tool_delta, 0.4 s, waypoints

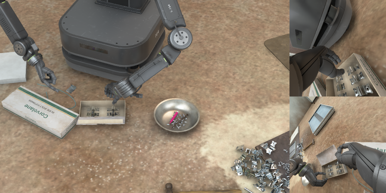R -342 1274 1376, 95 30 -5, -22 56 -80, 0, tips 27 66 80, 24 92 102, 5 34 54, -8 32 49, -18 32 46. L -129 1419 1402, -33 95 0, 17 5 -98, 22, tips 13 -22 105, 17 -56 105, 4 -57 105, -10 -58 102, -23 -59 92. Camera 1482, 1 71 71, 100 -1 0

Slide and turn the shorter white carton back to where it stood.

R500500500t500500500i500500499m500500500r500500500l500500500 L499499530500502519499t500499500m500501500r500502500l500502500
